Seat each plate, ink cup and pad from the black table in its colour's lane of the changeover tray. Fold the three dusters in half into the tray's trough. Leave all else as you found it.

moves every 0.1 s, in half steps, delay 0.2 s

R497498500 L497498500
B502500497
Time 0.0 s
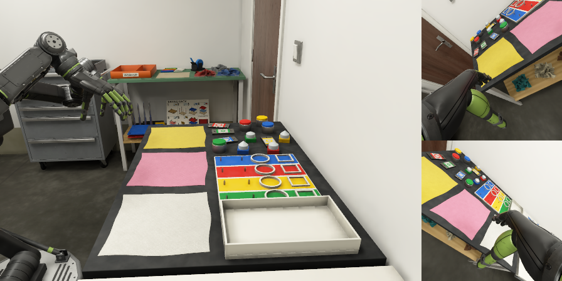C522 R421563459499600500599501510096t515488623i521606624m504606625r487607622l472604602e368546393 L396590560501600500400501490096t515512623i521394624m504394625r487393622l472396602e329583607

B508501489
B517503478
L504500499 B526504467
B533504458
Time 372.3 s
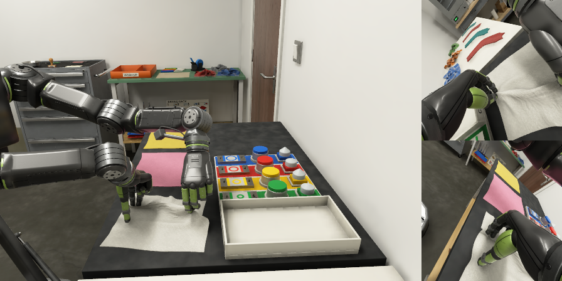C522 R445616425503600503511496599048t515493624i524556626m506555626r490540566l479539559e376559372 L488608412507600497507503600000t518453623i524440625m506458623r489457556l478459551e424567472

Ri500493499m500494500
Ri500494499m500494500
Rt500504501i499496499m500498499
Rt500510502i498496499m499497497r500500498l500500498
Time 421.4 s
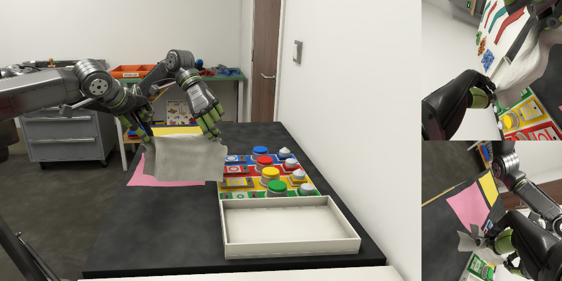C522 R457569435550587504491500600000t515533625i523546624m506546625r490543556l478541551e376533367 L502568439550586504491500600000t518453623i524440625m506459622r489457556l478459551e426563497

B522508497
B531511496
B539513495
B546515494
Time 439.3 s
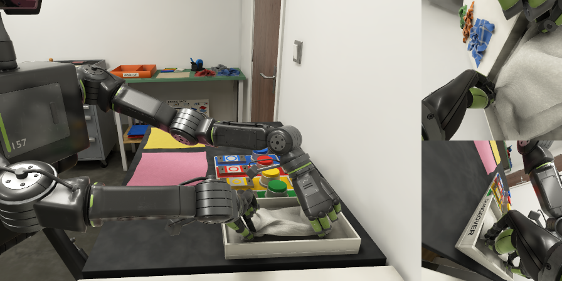C522 R520611390549586511496490599000t515533625i523546624m506546625r490543556l478541551e427560351 L565610392550586511496490599000t518453623i524440625m506459622r489457556l478459551e482570455

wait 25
Rt501510497i500499499m500499498r500500501l500500501 Lt498498498i499503499m500496501r500500501l500500501
Rt501502499i501509502m500509500r500497503l501498503 Lt498508501i499499500m501487503r500500502l501501503
Rt500496500i502516502m500518501r500497506l501498505 Lt497517502i500494501m501478504r501502506l501502507
Rt500493500i501520501m500516500r500499505l501498507 Lt497520502i500493500m501481503l501501505
Ri500516499m500513500r500500504 Lm500484501r500501503l500501503
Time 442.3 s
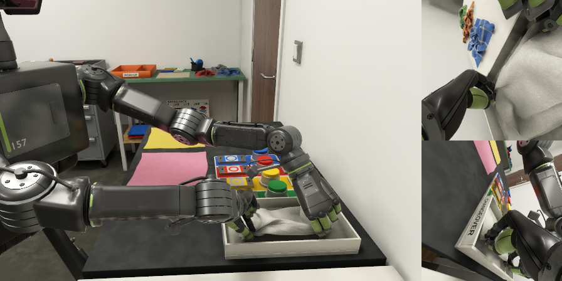C522 R520611390549586511496490599000t515534624i523548625m506550625r490541558l479540553e427560351 L565610392550586511496490599000t518455623i524440625m506455622r489458558l478459553e482570455

Rt500496500i499509499m500506500r500500502 Lt499507500i500498500r500500502l500500502
Ri500503500r500500502l500500502 Lm500495500r500500502
Rr500500502
Rr500500502 Lr500500502l501500501
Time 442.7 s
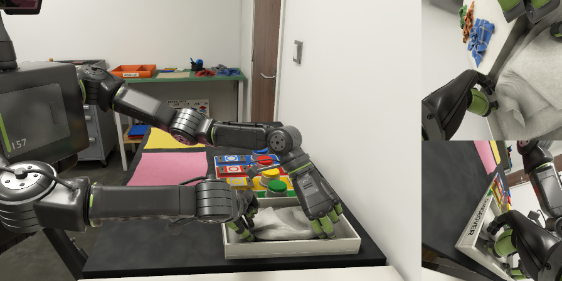C522 R520611390549586511496490599023t515527624i524566625m506565625r490540563l479539558e427560351 L565610392550586511496490599023t515473625i524434625m506435625r490459562l478461557e482570455

Rr500500502 Lr500500502l501500501
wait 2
R496488501 L496488501r500501501
R496480501499500498500 L496478501498500501500
R494472499497500500500 L497470500
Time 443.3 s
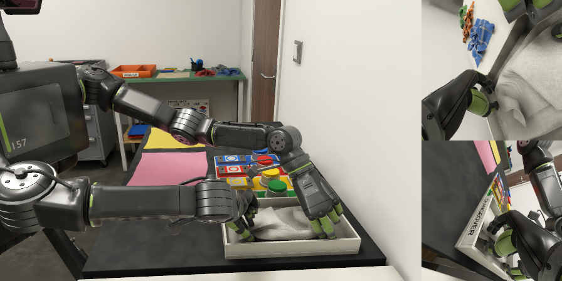C522 R520611390549586511496490599024t515527624i524567625m506566625r490540566l479539560e427560351 L565610392550586511496490599025t515473625i524434625m506433625r490459565l479461559e482570455

R494466499497500500500 L496466501497500500500
R495462503497500500500 L496462501497500500500
R496462505494500499500 L496462505496500501500
R496460505494500499500 L497460507494500499500
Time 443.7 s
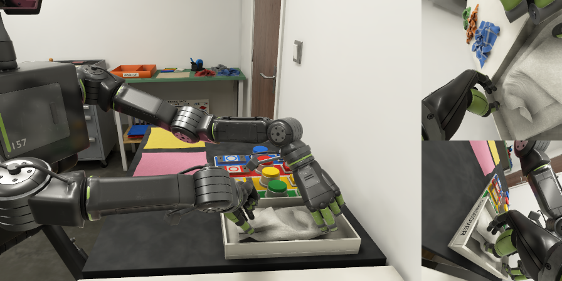C522 R520604390550586509496492600024t515527624i524567625m506566625r490540566l479539560e427556348 L565603392550586509496492600025t515473625i524434625m506433625r490460566l479461559e483568456

R494460509496500501500 L498462511494500499500
R495462511496500501500 L495464511496500501500
R496464512494500499500 L496462512496500501500
R496466512494500499500 L496466512496500501500
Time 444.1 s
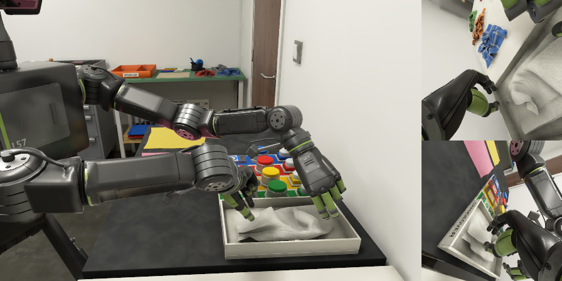C522 R520596392550587506496496600024t515527624i524567625m506566625r490540566l479539560e427551348 L565595394550587506496496600025t515473625i524434625m506433625r490460566l479461559e484567459

R495470511 L497470510494500499500
R496476508497500500500 L496476508
R496482505497500500500 L496482505
R495488503 L497488502498500501500
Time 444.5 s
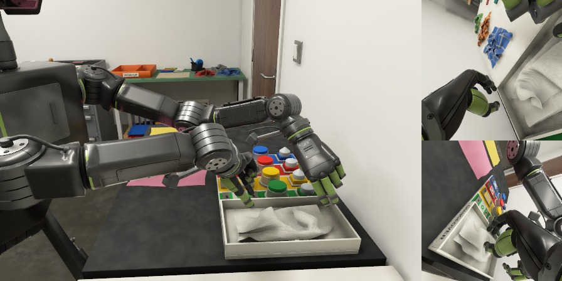C522 R520591394550587503496499600024t515527624i524567625m506566625r490540566l479539560e428547348 L565589396550587503496499600025t515473625i524434625m506433625r490460566l479461559e485566462

hold
hold
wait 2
R496506501497500500500t500505500i500495500m500495500
R494514502494500499500
